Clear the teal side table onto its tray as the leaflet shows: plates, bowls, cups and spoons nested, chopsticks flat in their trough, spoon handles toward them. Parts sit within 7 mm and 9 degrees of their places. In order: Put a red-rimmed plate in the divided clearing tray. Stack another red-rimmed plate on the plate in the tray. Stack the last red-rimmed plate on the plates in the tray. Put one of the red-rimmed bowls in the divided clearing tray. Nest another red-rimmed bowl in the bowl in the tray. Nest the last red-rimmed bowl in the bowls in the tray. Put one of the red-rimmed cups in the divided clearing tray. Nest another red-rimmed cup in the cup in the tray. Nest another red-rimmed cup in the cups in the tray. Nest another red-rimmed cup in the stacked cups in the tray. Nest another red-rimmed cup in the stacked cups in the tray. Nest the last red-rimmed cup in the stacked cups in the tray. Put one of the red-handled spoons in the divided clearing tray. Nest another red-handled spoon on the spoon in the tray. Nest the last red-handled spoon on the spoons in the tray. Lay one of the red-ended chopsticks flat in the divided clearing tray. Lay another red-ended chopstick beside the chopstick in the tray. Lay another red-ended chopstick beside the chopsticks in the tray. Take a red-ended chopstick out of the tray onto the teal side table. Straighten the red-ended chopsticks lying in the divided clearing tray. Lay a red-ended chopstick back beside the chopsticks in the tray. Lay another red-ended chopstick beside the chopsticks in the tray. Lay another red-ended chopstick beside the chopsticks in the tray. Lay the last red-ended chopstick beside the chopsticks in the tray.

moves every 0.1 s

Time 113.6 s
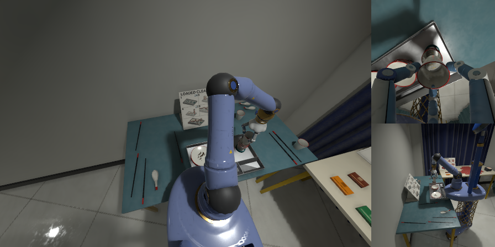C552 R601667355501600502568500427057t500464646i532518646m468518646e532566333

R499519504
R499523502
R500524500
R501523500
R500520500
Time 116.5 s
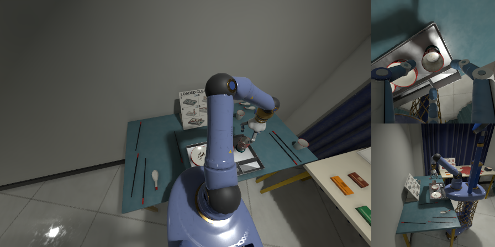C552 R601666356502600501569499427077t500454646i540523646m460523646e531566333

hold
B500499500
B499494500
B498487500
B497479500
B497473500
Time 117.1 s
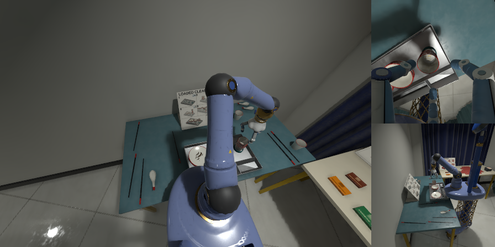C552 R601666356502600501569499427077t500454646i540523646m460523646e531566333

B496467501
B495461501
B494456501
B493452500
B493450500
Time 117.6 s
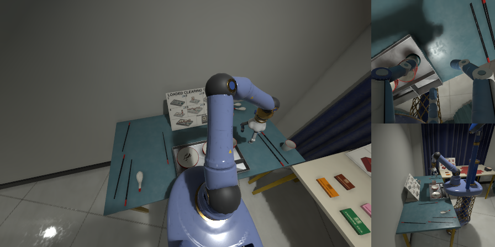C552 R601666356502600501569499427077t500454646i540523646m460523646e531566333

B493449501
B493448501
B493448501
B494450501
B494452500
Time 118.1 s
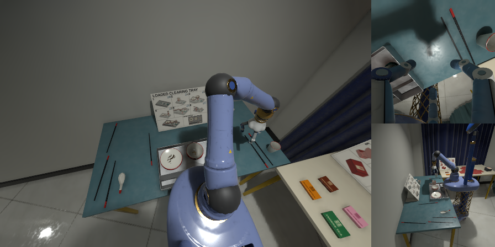C552 R601666356502600501569499427077t500454646i540523646m460523646e531566333

B494456500
B495461501
B496467501
B496472500
B497479500
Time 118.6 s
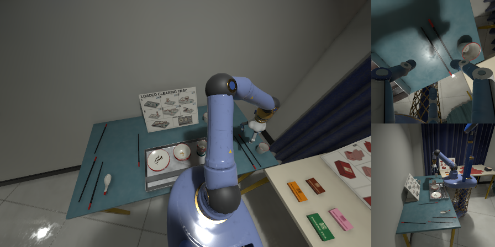C552 R601666356502600501569499427077t500454646i540523646m460523646e531566333

B498486500
hold
hold
hold
hold
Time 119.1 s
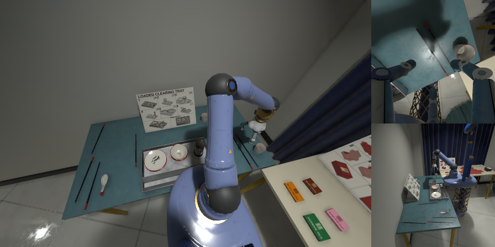C552 R601666356502600501569499427077t500454646i540523646m460523646e531566333

hold
hold
R494500507
R486500517500499500500
R477500527500498500500
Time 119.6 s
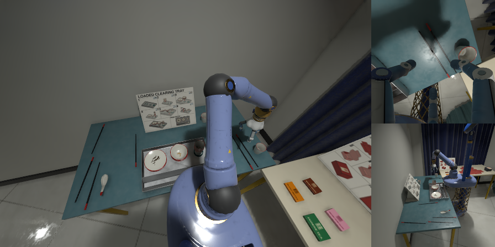C552 R598666360502600501569499428077t500454646i540523646m460523646e529567334

R471501535500497500500
R466502541500496500500
R464502544500496500500
R463503545500495501500
R463504545501495501500e484516508
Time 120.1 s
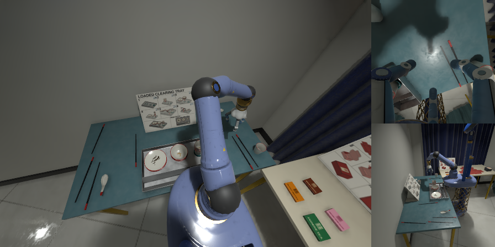C552 R580667381502600500574499433077t500454646i540523646m460523646e520572336

R463506544501495501500e485519509
R463507544500495500500
R463507545501495500500
R463508545501495501500
R463511544501495501500
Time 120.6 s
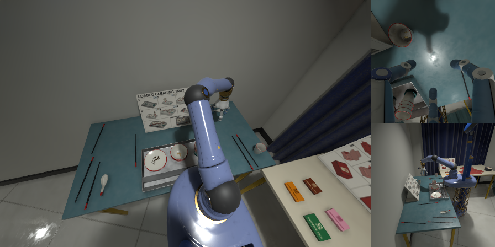C552 R560671404501600499580499440077t500454646i540523646m460523646e514583342

R464513543501495501500
R467516540501496501500
R471519536501497501500
R480520526
R488517515
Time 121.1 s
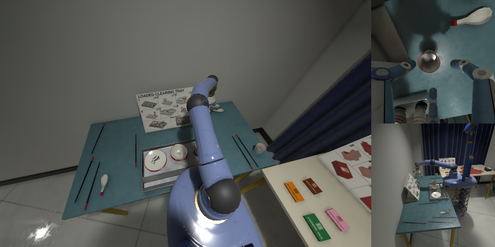C552 R544679423500600499583499445077t500454646i540523646m460523646e517599348

R496510506
R500503502501499500500
hold
R500500500
R500501499
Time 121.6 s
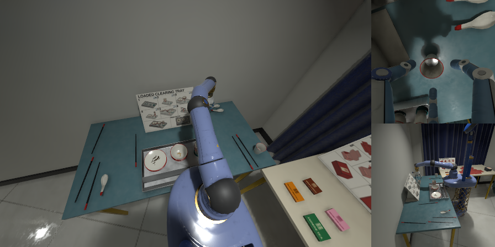C552 R543682425500600500584500445077t500454646i540523646m460523646e517602349

R498507495
R497514491e488501498
R497521493
R499523497
R500519499
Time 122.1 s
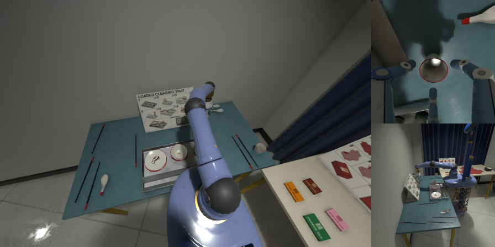C552 R542690422500600500584500445077t500454646i540523646m460523646e514604349

R501513499
R500507500
hold
hold
Rt500503500i498499500m502499500
Rt500508500i493496500m507496500
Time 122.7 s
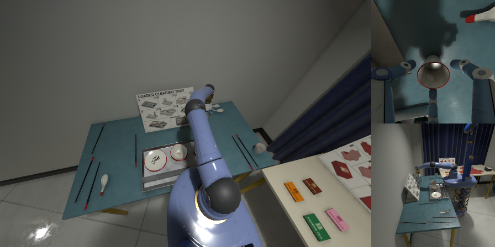C552 R542694422500600500584500445077t500454646i540523646m460523646e514606350

Rt500512500i490494500m510494500
Rt500511500i490494500m510494500
Rt500502500i497498500m503498500
Rt500505499i492495498m508495498
Rt500510497i486492495m515492495
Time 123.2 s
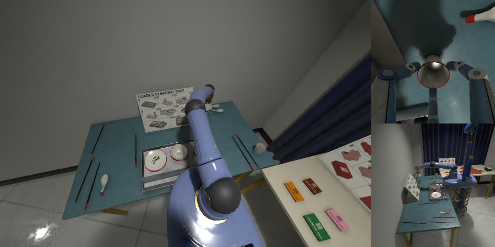C552 R542694422500600500584500445060t500463647i533519647m467519647e514606350

Rt500513496i484491494m516491494
Rm516491495
Ri485492495
hold
hold
R500492499
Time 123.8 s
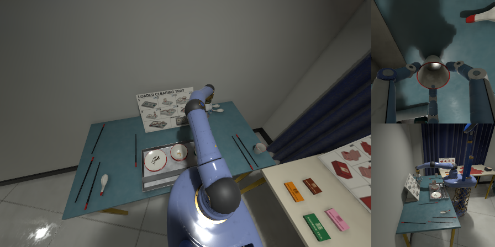C552 R542694422500600500584500445057t500464646i532518646m468518646e514606350

R500483498
R498471493500496500500
R497463485500491500500
R494459474499485500500
R492460463499481500500e477454474
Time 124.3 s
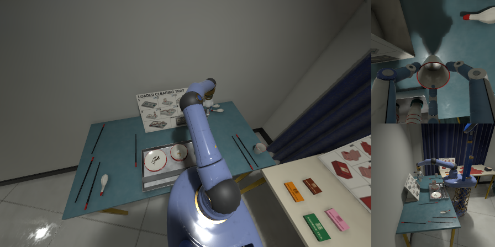C552 R540677414500600501591500459057t500464646i532518646m468518646e509592344

R490464455499479500500e476453468
R489469450499478500500
R489475447498478500500
R488479445498478500500
R487483444498477500500t500511497i485493496
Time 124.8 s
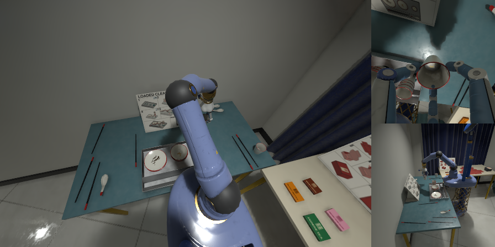C552 R534663387500600502600501498057t500464646i532518646m468518646e500566324

R487487443498477499500
R487490443498478499500
R487493443498478500500
R487496445498480500500e512473456
R488499450498483500500e513478460
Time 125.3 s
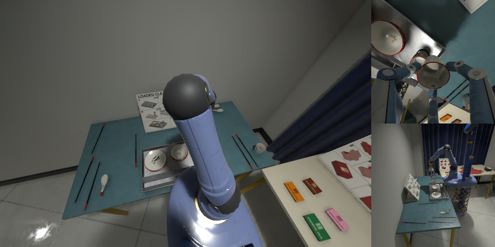C552 R528659360500600501594500533057t500464646i532518646m468519646e504547299

R491504463499490500500e510487473
R495507477e505494487
R498506489
hold
R500500500499500500500
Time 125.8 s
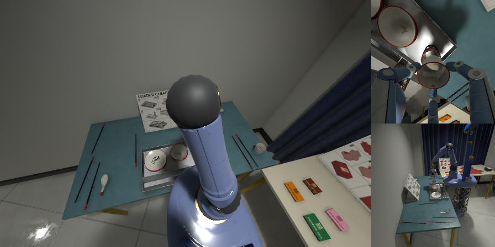C552 R525661349500600501591500542057t500464646i532518646m468519646e507544291

hold
hold
R499508497
R498516495501500499500
R498522496i484494496m515490496
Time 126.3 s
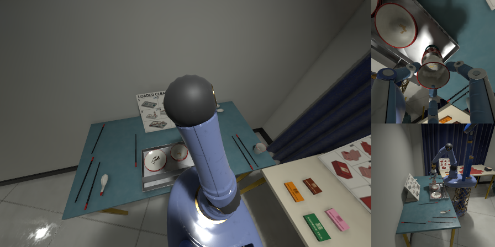C552 R524666348501600501591499542057t500464646i532518646m468519646e506545293

R500524498
R501524500
R501523500
R500518499
R500513499i486492496m517491495
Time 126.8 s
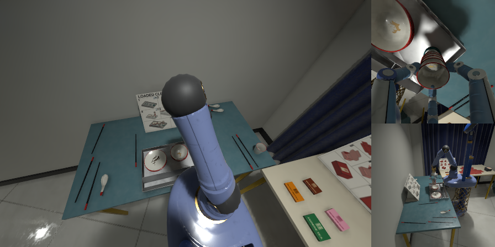C552 R525678347501600501591499542057t500464646i531519646m466518646e503550303

R500507500
Rt500509498i490494497m513494496
Rt500503499i496498499m504498499
Rt500499500i500501500m499500500
Rt500499500i501501500m499500500
Rt500498500i501501500m498500500
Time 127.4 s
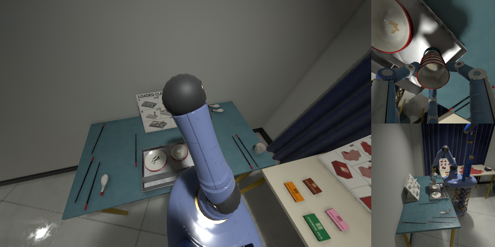C552 R525679348501600501591499542062t500462646i533520646m465519646e503550304

Rt500498500i502501500m498501500
Rt500494500i505503500m495503500
Rt500492500i507504500m494504500
Rm496504500
hold
Ri502500500m500501500
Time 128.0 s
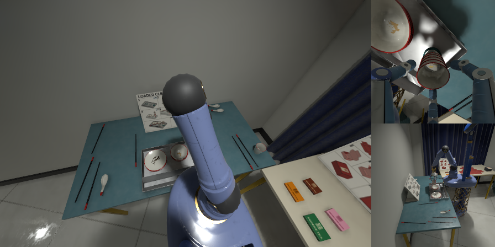C552 R525679348501600501591499542077t500454646i539523646m459523646e503550304

hold
hold
R500491500
R503482500
R514478500
R528479500
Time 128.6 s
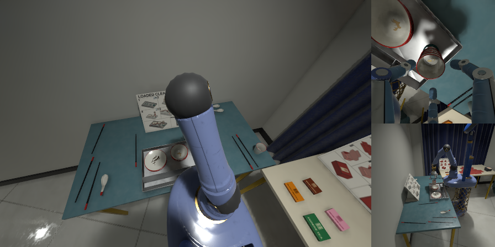C552 R529672348500600501591499542077t500454646i540523646m459523646e505547300

R543482501
R554485501e521497508
R559490501499499500500e520501515
R560494501
R560497501
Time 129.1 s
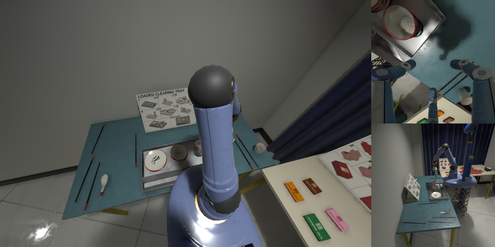C552 R558666349499600501590500543077t500454646i540523646m459523646e517546304

R561499501
R561501501500499499500
R560502501
R560503502e529517528
R560505501499500499500
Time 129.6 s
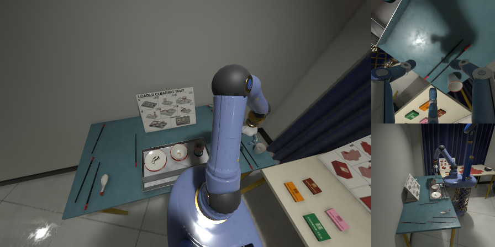C552 R590667350499600501590500544077t500454646i540523646m459523646e532552318

R559507501
R559508501500499499500
R559511501
R557515502
R554519502
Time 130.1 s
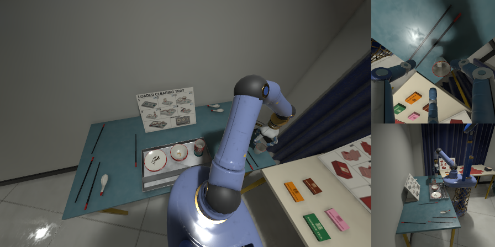C552 R621673350499600500590501544077t500454646i540523646m459523646e553565329

R547521501500499499500
R532521501e526526509
R517519501501500499500e515518506
R507511501e506509503
R502504501
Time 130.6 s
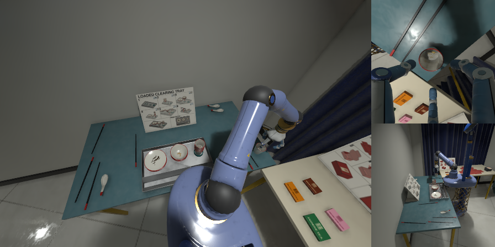C552 R633682350500600500589500545077t500454646i540523646m459523646e566577333

hold
hold
hold
hold
R493507501
R488516503
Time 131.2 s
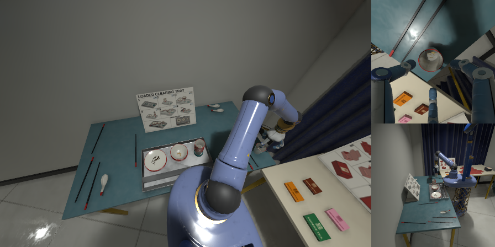C552 R633682351500600500589500545077t500454646i540523646m459523646e566577333

R491522503
R497523501
R499520500
R500514500
R500508499
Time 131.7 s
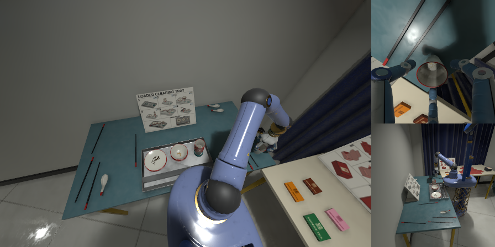C552 R630693352500600500589500545077t500454646i540523646m459523646e567582336

hold
hold
Rt500503500i498499500m502499500
Rt500508500i493496500m507496500
Rt500512500i490494500m510494500
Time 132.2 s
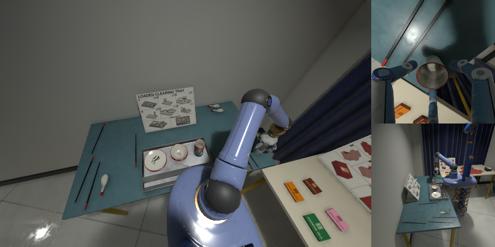C552 R630694351500600500589500545072t500457646i538522646m461522646e567582336

Rt500511500i490494500m510494500
Rt500502500i497499500m503498500
Rt500505499i493496498m508496498
Rt500510497i486492496m515492495
Rt500512496i484491495m516491494
Ri485492495
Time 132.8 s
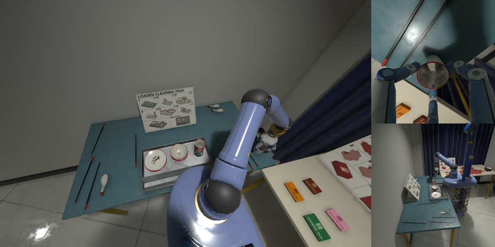C552 R630694351500600500589500545058t500464646i532518646m468519646e567582336

Rm515491495
hold
hold
R499491500
R497482500
R490470500
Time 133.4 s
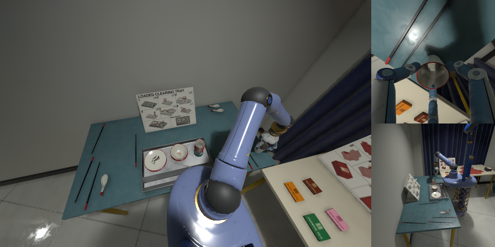C552 R629689351500600500589500545057t500464646i532518646m468518646e566579335

R481463500
R469460499
R459461499
R451465499499501501500e456468485
R446470498
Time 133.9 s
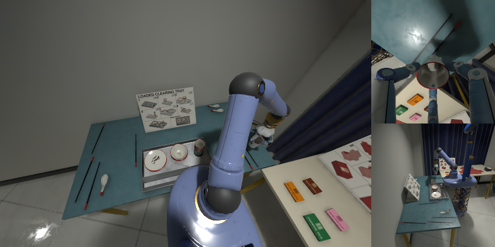C552 R609669351501600500590499544057t500464646i532518646m468518646e549562328

R443476499499501501500
R442480498
R441482498
R440484499499501500500
R440487499
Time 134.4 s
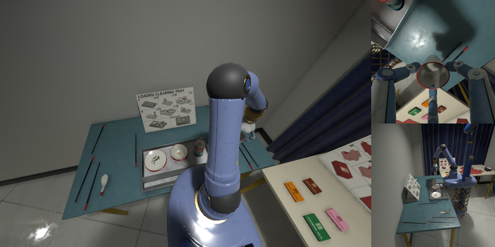C552 R579659350501600500590499543057t500464646i532518646m468518646e528549312

R439489498e472486467
R439491498500501501500e476488467
R439493499e481490468
R439495499
R439496499
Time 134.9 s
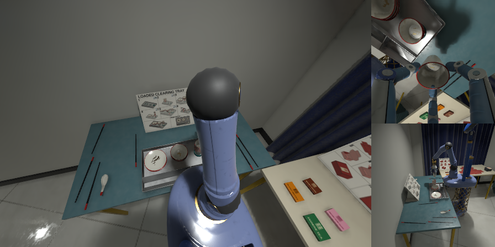C552 R546656348501600500591499542057t500464646i532518646m468518646e516542295

R441498498
R446499498
R459504499
R474507500i486492495m514491496
R488506500
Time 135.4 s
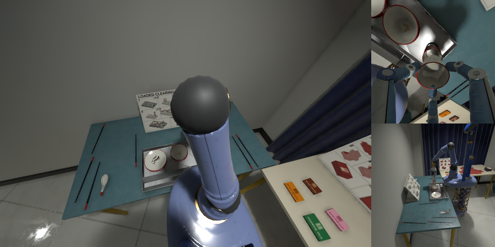C552 R525657348501600499591499542057t500464646i531518646m467518646e510542288

hold
hold
hold
R500509501
R501518501
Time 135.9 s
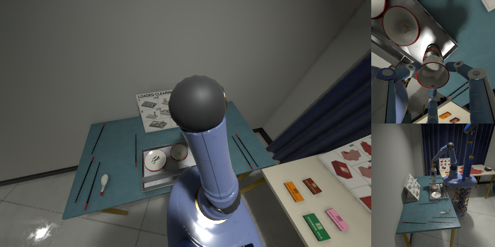C552 R524660348501600499591500542057t500463646i531518646m467518646e508542289

R501524501
R501524501
R501524500
R500523500
R500518499
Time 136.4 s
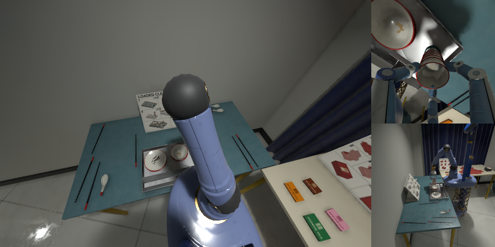C552 R525673348501600499591500542057t500463646i531518646m467518646e504548299

R500512499
R500506500
Rt500509498i490494497m511493497
Rt500503499i497498499m504498499
Rt500499500i501500500m499500500
Rt500499500i501501500m499501500
Rt500498500i501501500m499501500
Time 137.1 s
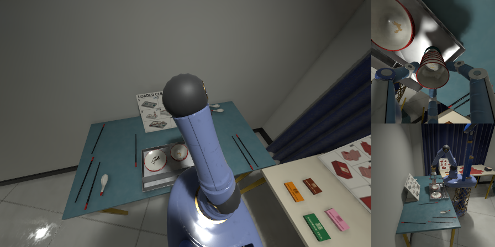C552 R525675348500600499591500542061t500462646i533518646m466519646e503549302

Rt500498500i502501500m498501500
Rt500494500i505503500m495503500
Rt500493500i507504500m494504500
hold
Ri503502501
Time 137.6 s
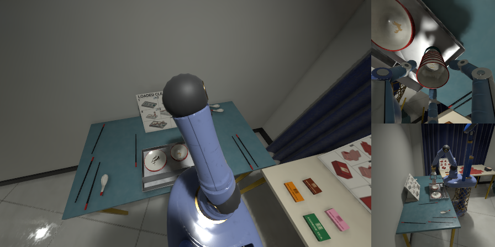C552 R525675348500600499591500542075t500455646i539522646m460523646e503549302

hold
Rt500499501
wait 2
R500492500
R500485500
R500481500
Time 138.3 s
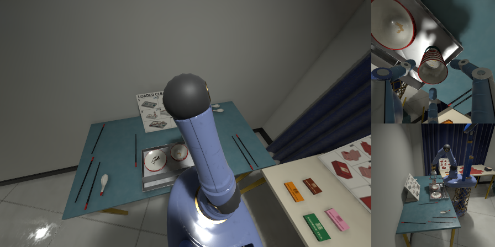C552 R525671348500600500591500542078t500453647i540523647m459523646e504548300

R500481500e501494486
R500484500e500496488
R500489500499501500500e501497492
hold
R500498500
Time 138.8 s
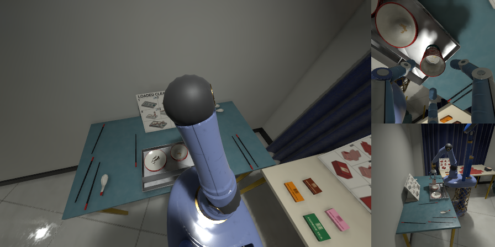C552 R525665348500600499591500541078t500453647i540523647m459523646e505545294

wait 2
Ri501501500
Rt500495501i505503501m496503502
Rt500487502i515509502m486509503
Rt500473501i524514501m480512502
Rt500472499i522513499m478513499
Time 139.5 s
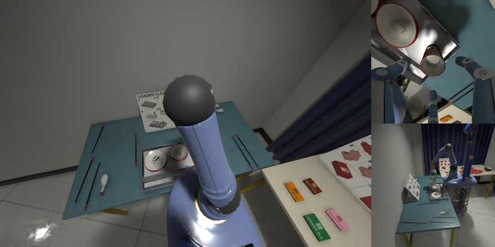C552 R525665348500600499591500541108t500439649i554531649m447531649e505545294

Rt500482498i517510497m482510497
Rt500490498
Rt500495499i504502499
hold
Rt500500499
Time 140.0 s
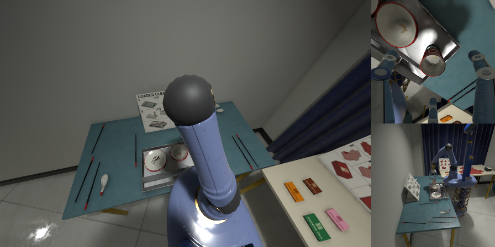C552 R525665348500600499591500541142t500417647i571541646m429541646e505545294

Rt500501500
R500495500
R500491500
R500493500
hold
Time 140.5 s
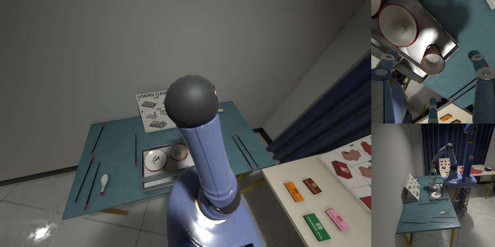C552 R525663348500600499591500541142t500418647i571541646m429541646e506544292

hold
hold
B500499500
B504492500
B512480500
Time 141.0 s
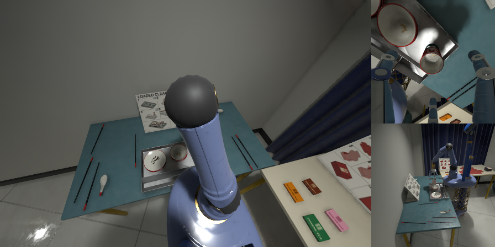C552 R525662348501600499591500541142t500418647i571541646m429541646e506544292

B520468500
B526459499
B528453499
B529452499
B527456500
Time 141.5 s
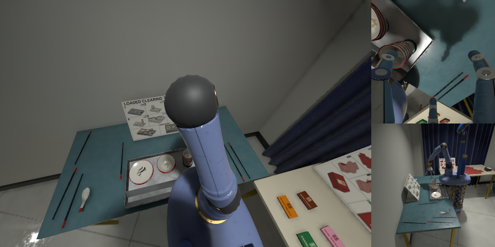C552 R524663348500600499591500541142t500418647i571541646m429541646e504544290

B522464500
B514476500
hold
hold
hold
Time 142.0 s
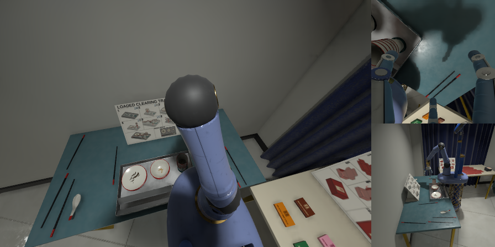C552 R525662348500600499591500541142t500418647i571541646m429541646e506544293

R501500500
hold
hold
hold
hold
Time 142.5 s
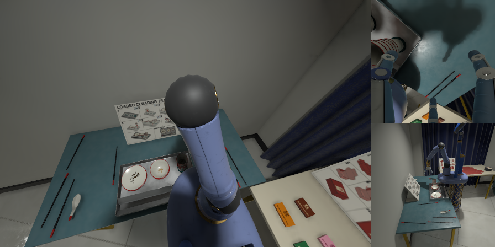C552 R525663348500600499591500541142t500418647i571541646m429541646e506544292

R502500510501497500500
R504501522502492501500
R506502537503486502500
R508503548504480503500t500503500i497499500m503498500
R510505555505474504500t500508500i492496500m508496500
